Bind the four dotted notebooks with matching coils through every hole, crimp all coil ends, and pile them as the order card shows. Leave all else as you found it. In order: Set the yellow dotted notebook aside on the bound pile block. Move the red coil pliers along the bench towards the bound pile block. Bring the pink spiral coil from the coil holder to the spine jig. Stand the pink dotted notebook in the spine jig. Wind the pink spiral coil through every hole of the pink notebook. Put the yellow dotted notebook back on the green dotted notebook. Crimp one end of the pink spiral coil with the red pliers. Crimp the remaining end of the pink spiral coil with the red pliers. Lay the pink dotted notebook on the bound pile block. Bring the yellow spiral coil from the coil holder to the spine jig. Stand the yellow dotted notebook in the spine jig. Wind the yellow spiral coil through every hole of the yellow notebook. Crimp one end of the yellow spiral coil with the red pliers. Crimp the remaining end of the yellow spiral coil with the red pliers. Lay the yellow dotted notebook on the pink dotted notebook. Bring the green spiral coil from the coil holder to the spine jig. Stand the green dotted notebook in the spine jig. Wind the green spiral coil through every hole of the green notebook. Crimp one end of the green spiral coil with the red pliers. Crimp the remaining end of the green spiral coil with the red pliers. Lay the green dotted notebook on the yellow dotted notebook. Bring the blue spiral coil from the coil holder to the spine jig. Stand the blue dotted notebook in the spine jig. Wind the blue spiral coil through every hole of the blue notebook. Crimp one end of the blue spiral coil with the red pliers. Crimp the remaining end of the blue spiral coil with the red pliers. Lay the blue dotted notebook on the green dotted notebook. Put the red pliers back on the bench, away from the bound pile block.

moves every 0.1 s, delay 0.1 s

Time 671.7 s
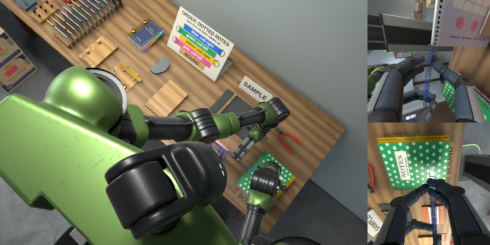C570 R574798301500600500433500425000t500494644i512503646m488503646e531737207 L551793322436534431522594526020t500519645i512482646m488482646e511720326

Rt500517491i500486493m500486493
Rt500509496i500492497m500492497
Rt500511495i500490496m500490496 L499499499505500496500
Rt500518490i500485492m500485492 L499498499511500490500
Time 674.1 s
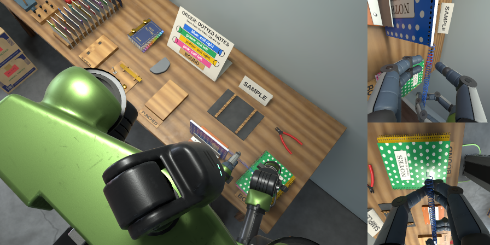C570 R574798301500600500433500425000t500498643i512501645m488500645e531737207 L549793320558545568529411534026t500522645i512479646m488479647e446740308

L500502497521501480500
hold
hold
L498500500501500499500
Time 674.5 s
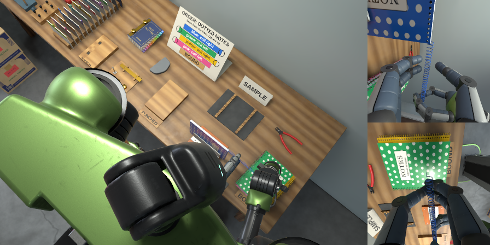C570 R574798301500600500433500425000t500498643i512501645m488500645e531737207 L550792320566515574509401512026t500522645i512479646m488479647e457741303

L498500500
hold
hold
hold
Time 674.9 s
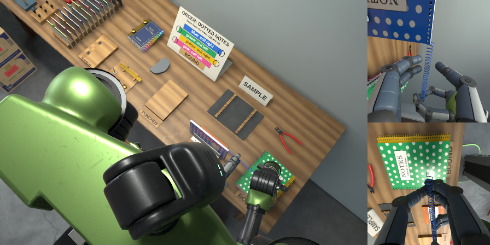C570 R574798301500600500433500425000t500498643i512501645m488500645e531737207 L549792320566514574508401511026t500522645i512479646m488479647e457741303

hold
hold
R500500500
hold
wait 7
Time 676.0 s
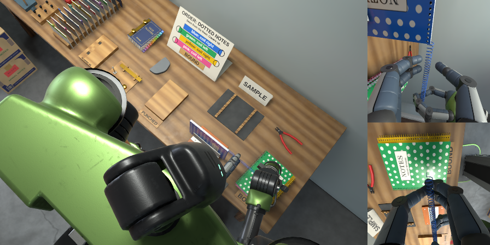C570 R574798301500600500433500425000t500498643i512501645m488500645e531737208 L549793320566514574509401511026t500522645i512479646m488479647e457741303

L500501499502500502500
L500502499503501504500t500497500i500504500m500504500
Lt500491500m500505500
L500501500502500502500t500494500i500504500
Li500504500m500505500
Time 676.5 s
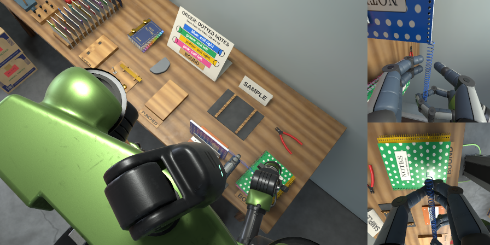C570 R574798301500600500433500425000t500498643i512501645m488500645e531737208 L550793320566514574512401508016t500516645i512482646m488483647e457741303

Lt500497500i500504500m500505500
Li500504500
Lt500499500i500501500m500501500
Lt500493497i500505498m500506498
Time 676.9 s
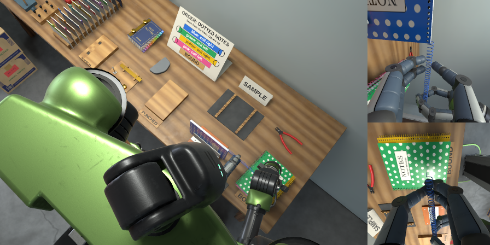C570 R574798301500600500433500425000t500498643i512501645m488500645e531737208 L550793320566514574512401508011t500514645i512486646m488486647e457741303

Lt500488494i500509496m500510496
hold
Lt500490496
Li500509497m500510496
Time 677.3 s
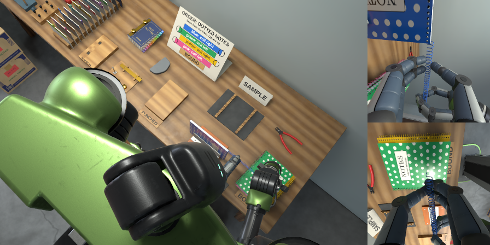C570 R574798301500600500433500425000t500498643i512501645m488500645e531737208 L550793320566514574512401508007t500512644i512487646m488487646e457741303

Lt500490496
hold
hold
L499498501490499509500
L500496501481499517500
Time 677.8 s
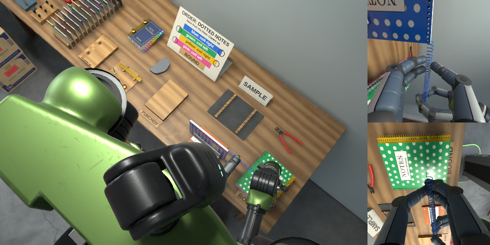C570 R574798301500600500433500425000t500498643i512501645m488500645e531737208 L550793320565516574514401510007t500512644i512488646m488488646e456741304

R499499500i500485492m500484492 L500494502472499525500
L500494502468499528500
L500494502467499529500
Rm500485491 L501494502466499530500t500491497i500508497m500509496
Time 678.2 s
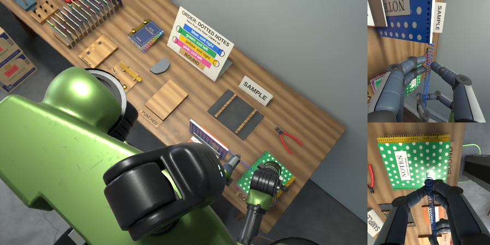C570 R574798301500600500433500425000t500498643i512500645m488500645e531737208 L550793320552559562541419542007t500512644i512488646m488488646e442739310

L503495502466499530500
L504495502466499530500
L504496502466499529500
L504496503466499529500
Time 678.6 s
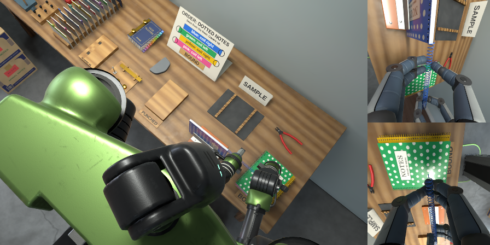C570 R574798301500600500433500425000t500498643i512500645m488500645e531737208 L550792321524591533561459568007t500512644i512488646m488488646e442739306

Rt500515491i500487493m500488493 L504497503465499530500
L504498503465500530500
Rt500516491m500487493 L504500503465500530500t500491497i500507498
Rt500516490i500486492m500486492 L504500503465500530500
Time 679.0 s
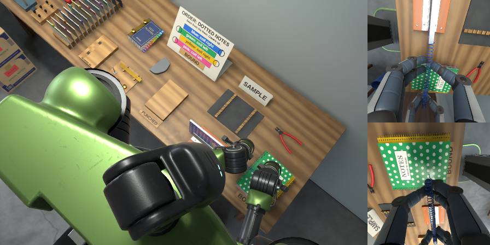C570 R574798301500600500433500425000t500498643i512500645m488500645e531737208 L551792321491599494565511575008t500512644i512488646m488488646e459741303

L504501504465500530500t500492497i500507497m500508497
Rt500517490i500485492m500485492 L503501504466500531500
L502502504466500530500t500493497i500507497
L502502503466500530500
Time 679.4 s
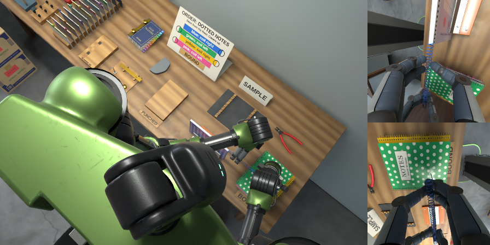C570 R574798301500600500433500425000t500498643i512500645m488500645e531737208 L551792322458580457552560560008t500512644i512487646m488487646e483737311

Rt500516490i500486492m500486492 L502502503469500527500
L501502502474500523500
L500503501478499519500
Rt500517490 L498502500482499516500
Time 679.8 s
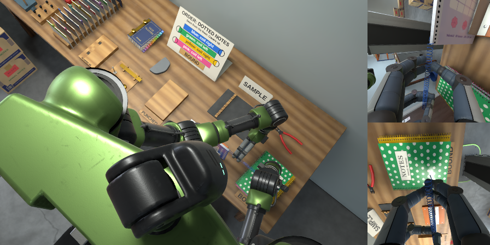C570 R574798301500600500433500425000t500498642i512500645m488500645e531737207 L552793322440546435530589535008t500512644i512487646m488487646e503727322

Ri500485492
L498500500495500505500t500495498i500505498m500506498
Ri500486492 L498500499t500499500i500501500m500501500
Rt500516490 Lt500501500i500499500m500499500
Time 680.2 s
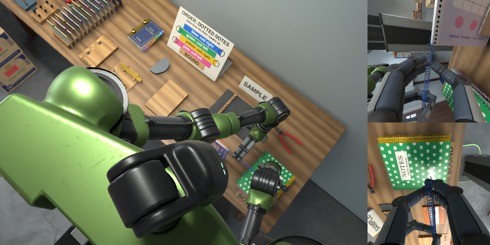C570 R574798301500600500433500425000t500498642i512500645m488500645e531737207 L552793323436534431522594526009t500513644i512487646m488487646e511720326

Rt500513493i500488494m500489494 Lt500502500i500497500m500498500
Rt500507496i500493497m500494497 Lt500503500i500496500m500496500
Rt500501499i500498499m500499499 Lt500505500i500494500m500494500
Rt500497501i500502501m500502501 Lt500506500
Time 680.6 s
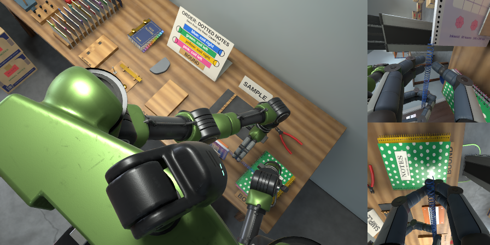C570 R574798301500600500433500425000t500497643i512501646m488501646e531737207 L552793322436534431522594526016t500516645i512483646m488483647e511720326

Lt500505501i500496500m500496500
Lt500504501
Rt500499500i500501500m500501500
Rt500500499i500500499m500500499 L499499500502500498500m500499500
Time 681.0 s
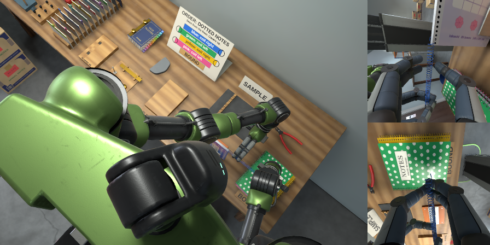C570 R574798301500600500433500425000t500495644i512503646m488502646e531737207 L552793322436534431522594526025t500521645i512480646m488480647e511720326

Rt500509495i500493496m500493496 L499498499507500493500
Rt500517490i500486492m500486492 L498497499513500488500
Rt500519489i500484491m500484491 L497496498517500484500
Ri500485492m500485492 L496496497522500480500
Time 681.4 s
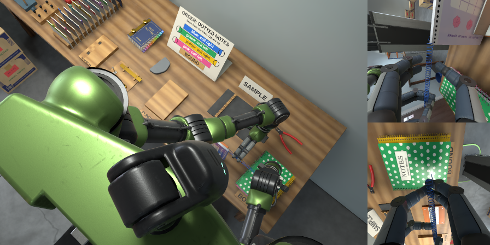C570 R574798301500600500433500425000t500498641i512501644m488501645e531737207 L552792322441549436532587537026t500522646i512479646m488479647e501728321

Rt500517491 L496495496527500475500
Rt500516491 L496495496531500471500
L496494496533500470500
L495495496533500469500
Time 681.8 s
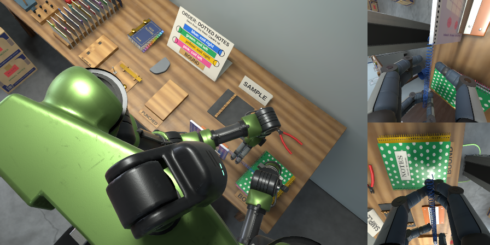C570 R574798301500600500433500425000t500499642i512501645m488500645e531737207 L551792322461582458554557562026t500522646i512479646m488479647e480737310

L495496495533500469500
L495497495533500469500
L495497495534500469500
L495498495534500469500
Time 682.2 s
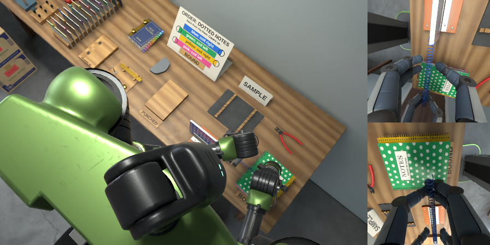C570 R574798301500600500433500425000t500499642i512501645m488500645e531737208 L551792321494600495566508575026t500522646i512479646m488479647e457741303

L495500495534500469500
L495501495533501469500
L496502495533501469500
L497503495534501469500
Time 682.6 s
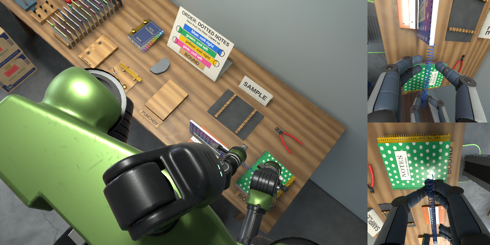C570 R574798301500600500433500425000t500499642i512501645m488500645e531737208 L550792321528590533560457568026t500522646i512479646m488479647e440739307

L498503496534501469500
L498503496534501468500
L498503496534501468500
L499503496533501469500
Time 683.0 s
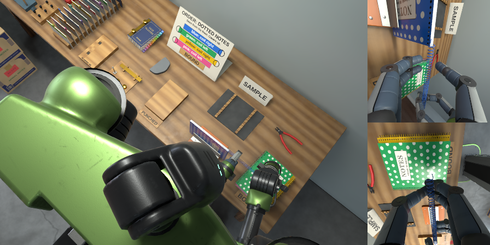C570 R574798301500600500433500425000t500499642i512501645m488500645e531737208 L549793321554556563537417542026t500522646i512479646m488479647e441739310

L500503496532501470500
L500502496526501476500
L500502497516501485500
hold
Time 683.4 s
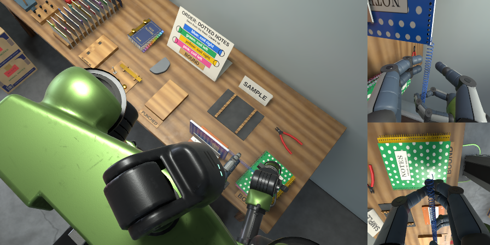C570 R574798301500600500433500425000t500499642i512501645m488500645e531737208 L550792320566516573510401513026t500522646i512479646m488479647e456741304

L499500500502500498500
hold
hold
L499500500
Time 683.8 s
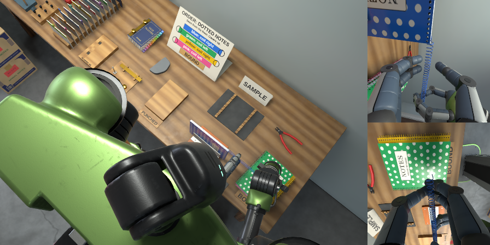C570 R574798301500600500433500425000t500499642i512501645m488500645e531737208 L550792320566514574509401511026t500522646i512479646m488479647e457741303

hold
hold
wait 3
L499501499501500502500
L500502499503501503500t500496500i500503500m500504500
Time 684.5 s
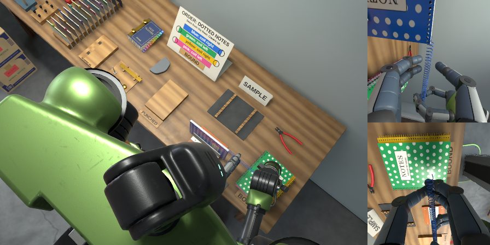C570 R574798301500600500433500425000t500499642i512501645m488500645e531737208 L550793320566514574509401511026t500522646i512479646m488479647e457741303

Lt500495500i500504500m500505500
Lt500495500m500505500
Lt500495500i500504500m500505500
Lt500495500i500504500m500505500
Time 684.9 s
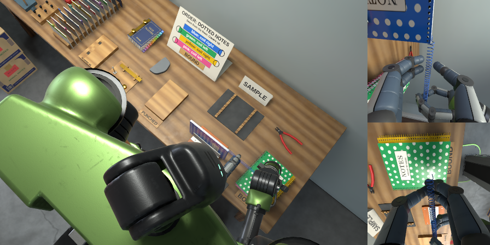C570 R574798301500600500433500425000t500499642i512501645m488500645e531737208 L550793320566514573512401508016t500517646i512483646m488484647e457741303

Li500504500
Lt500499500i500500501m500501500
Lt500496498i500502499m500503498
Lt500493497i500504498m500505498
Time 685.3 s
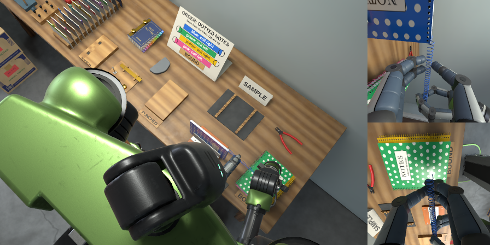C570 R574798301500600500433500425000t500499642i512501645m488500645e531737208 L550793320566514573512401508011t500514646i512486647m488487647e457741303

Lt500493497m500506498
Lt500493497i500504498m500506498
Lt500492496i500505498m500507497
hold
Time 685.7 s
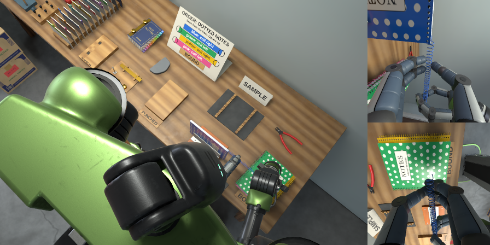C570 R574798301500600500433500425000t500499642i512501645m488500645e531737208 L550793320566514573512401508008t500512644i512487646m488487646e457741303

Lt500491496i500506498m500508497
Lt500490496i500507498m500509497
Lt500489496m500510497
Li500508497m500510496
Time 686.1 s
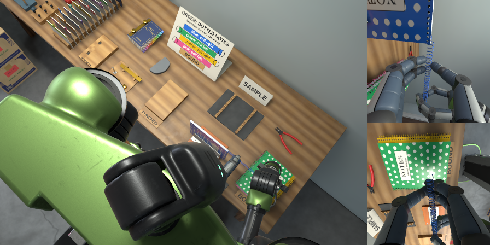C570 R574798301500600500433500425000t500499642i512501645m488500645e531737208 L550793320566514573512401508008t500512644i512487646m488488646e457741303

L499499500495499505500
L499498501486498513500t500490496i500507497m500509496
L500496501477498522500t500491497i500506498m500508497
Ri500485492m500485492 L500495502471498527500
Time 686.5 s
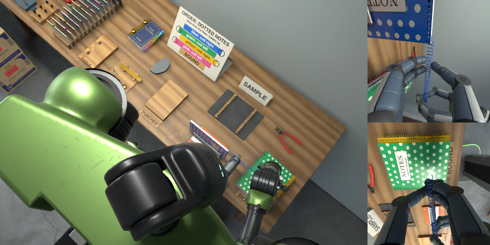C570 R574798301500600500433500425000t500499642i512501645m488500645e531737208 L550793320562530572523405521008t500512645i512488646m488488646e450740307

L500494502468499530500i500505498m500507497
L501494502467499530500
L502495502466499531500t500491497m500506498
Rm500485492 L503495502466499530500
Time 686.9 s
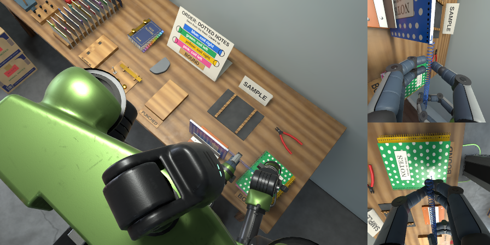C570 R574798301500600500433500425000t500499642i512500645m488500645e531737208 L550793320542573553551432553008t500513645i512488646m488488646e440739309

L503496502466499530500t500492497i500504499
L504497503466499530500
L504498503466499530500
L504498503466500531500t500493497
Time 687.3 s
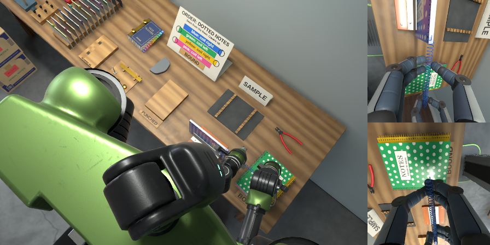C570 R574798301500600500433500425000t500499642i512500645m488500645e531737208 L550792321511597519565478573008t500512645i512487646m488488646e447740304

L504499503466500531500m500506498
L504500503466500531500t500494498
L504501503466500530500
L503501503466499530500
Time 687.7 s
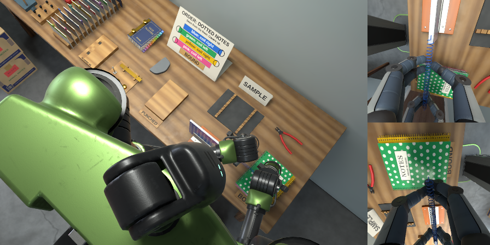C570 R574798301500600500433500425000t500499642i512500645m488500645e531737208 L551792321476595481563530571008t500512645i512487646m488487646e468740305

L502502503465499530500i500505498
L502502503466499531500
L502502503467499529500
L501502503472499525500
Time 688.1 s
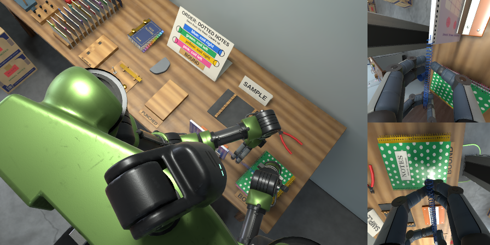C570 R574798301500600500433500425000t500499642i512500645m488500645e531737208 L551793322447566447544575550008t500512645i512487646m488487646e492733315

Rm500486492 L500502502476499521500
L499502501480500518500
L498501500485500513500
Lt500495498i500504498m500505498
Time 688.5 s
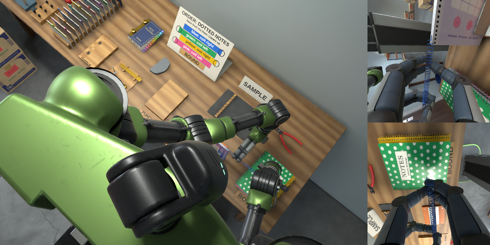C570 R574798301500600500433500425000t500499642i512500645m488500645e531737207 L552793322436537433524593528008t500512645i512487646m488487646e509722325

Lt500498499i500502499m500502499
Lt500501500i500499500m500499500
Ri500486492 Lt500502500i500498500m500498500
Rt500509495i500491496m500491496 Lt500503500i500497500m500497500
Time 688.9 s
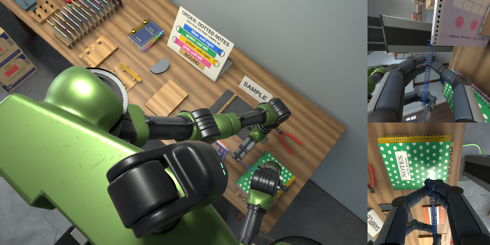C570 R574798301500600500433500425000t500499642i512500645m488500645e531737207 L551793322435534432522594526011t500514645i512486646m488486647e511720326

Rt500503498i500496498m500496498 Lt500504500i500496500m500496500
Rt500497502i500501501m500501501 Lt500506500i500494500m500494500
Rt500496502i500502501m500502501 Lt500506500
Rt500499501i500501500m500501500
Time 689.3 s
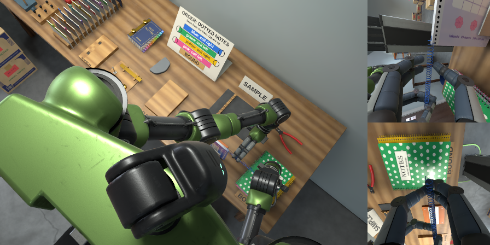C570 R574798301500600500433500425000t500496643i512502646m488502646e531737207 L551793322435534432522594526022t500520645i512481646m488481646e511720326

Rt500508496i500493496m500493496
Rt500516490i500486492m500486492
Rt500518489i500484491m500484491 L499499499504500496500
Ri500485492 L499498499511500491500
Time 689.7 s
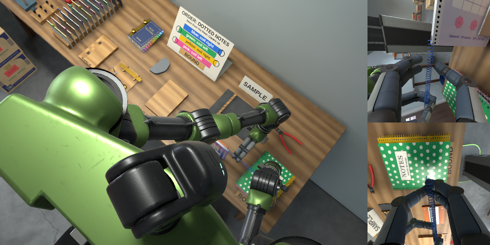C570 R574798301500600500433500425000t500499641i512501645m488500645e531737207 L552793322435535432523594527025t500522645i512480646m488479647e510721325

Rt500516491 L498497498516500486500
L497496498520500482500
L496495497524500477500
L496495496529500473500
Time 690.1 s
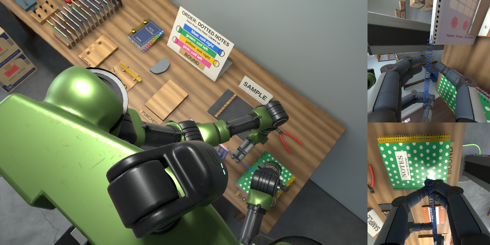C570 R574798301500600500433500425000t500500641i512500645m488500645e531737207 L551793322444560443540580546025t500522645i512480646m488479646e495732317

L496495496532500471500
L496495495533500470500
L496496495534500469500
L495496495534500469500
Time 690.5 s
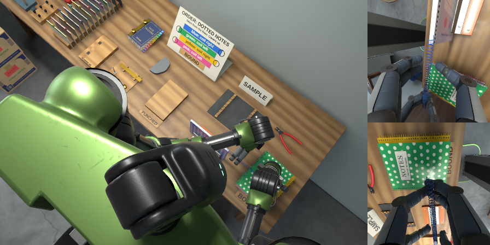C570 R574798301500600500433500425000t500500641i512500645m488500645e531737208 L551792321471592473561540569025t500522645i512480646m488479646e472739307

L495497495534500469500
L495498495533500470500
L496500495533500470500
L496501495533501469500
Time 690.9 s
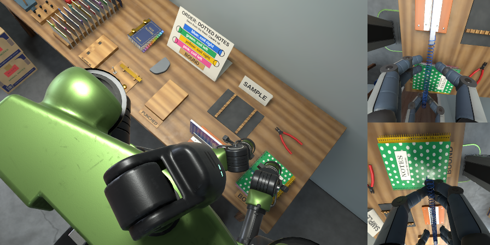C570 R574798301500600500433500425000t500500641i512500645m488500645e531737208 L550792321505599511565488575025t500522645i512479646m488479646e450740303

L496502496534501469500
L496502496534501469500
L497503496534501469500
L498503496534501469500
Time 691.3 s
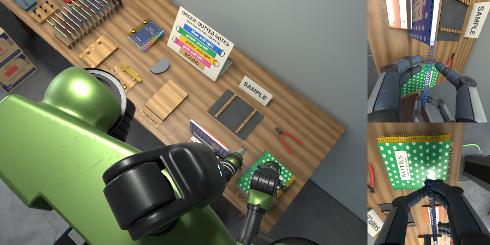C570 R574798301500600500433500425000t500500641i512500645m488500645e531737208 L550792321537580547553440560025t500522645i512479646m488479646e440739309

L499503496534501468500
L500502496534501468500
L500503496533501470500
L500503496530501472500
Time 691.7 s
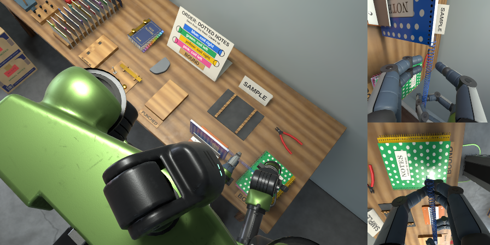C570 R574798301500600500433500425000t500500641i512500645m488500645e531737208 L550793320559539571526408529025t500522645i512479646m488479646e448740308

L500502497521501480500
hold
L499500500504500497500
hold
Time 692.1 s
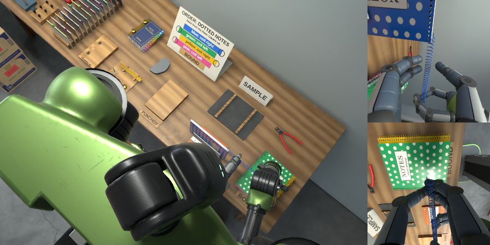C570 R574798301500600500433500425000t500500641i512500645m488500645e531737208 L550793320564514575509401511025t500522645i512479646m488479646e459741302

hold
hold
hold
hold
hold
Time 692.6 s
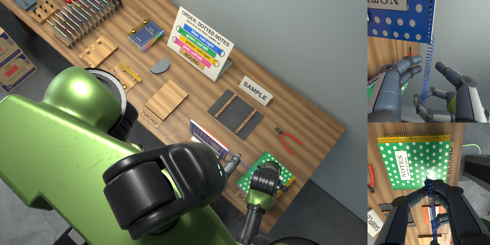C570 R574798301500600500433500425000t500500641i512500645m488500645e531737208 L550793320564514575509401511025t500522645i512479646m488479646e459741302

hold
hold
L498500499501502501500
L498500498502504502500t500497500i500503500m500504500
Lt500491500i500509500m500505500
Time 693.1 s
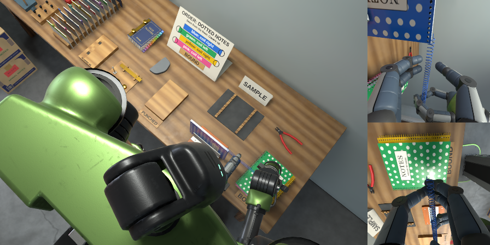C570 R574798301500600500433500425000t500500641i512500645m488500645e531737208 L550793320565514575510401510025t500522645i512480646m488479646e458741303

L498500499502502501500t500496500i500504500
L499500500t500496500i500504500m500505500
L499500500t500497500i500503500m500505500
Lt500495499i500503500m500503499
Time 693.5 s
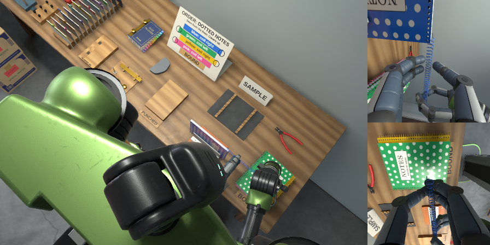C570 R574798301500600500433500425000t500500641i512500645m488500645e531737208 L550793319566514574512401508014t500516645i512485646m488485647e457741303

Lt500498500m500502500
Lt500496499i500503499m500504499
Lt500492496i500507497m500508497
Lt500489495i500509496m500510496
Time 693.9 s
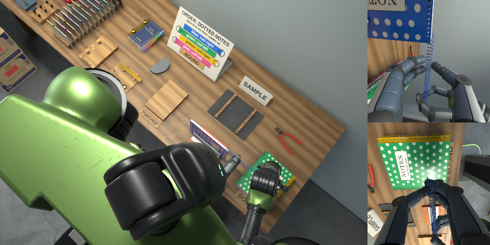C570 R574798301500600500433500425000t500500641i512500645m488500645e531737208 L550793319566514574511401508009t500513645i512487646m488487646e457741303

Lt500491496i500507497m500508497
Lt500491497i500508498m500509497
Rt500513493i500487494m500487494
Rt500507496i500493496m500493496
